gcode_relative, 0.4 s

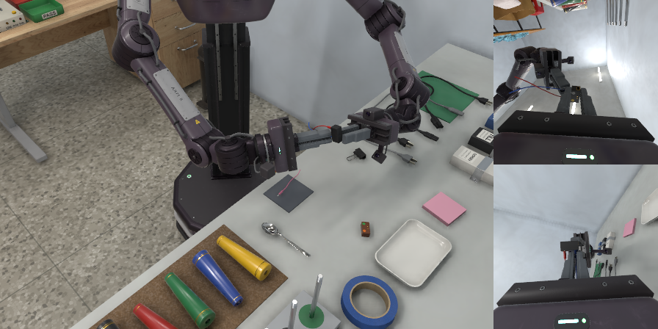R 569 192 230, -7 99 12, 29 14 -95, 4. L 577 228 235, 47 -86 20, 80 51 31, 17. Camera 1262 -36 850, -71 6 -70, 8 100 0

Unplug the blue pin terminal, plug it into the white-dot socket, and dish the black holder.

T1 G91 G1 X0.5 Y0.5 Z0.6 A-0.1 B0.1 C-0.2 S18.8
T2 G91 G1 X0.1 Y-0.2 Z-0.3 A-0.1 B0.1 C-0.2 S0.5
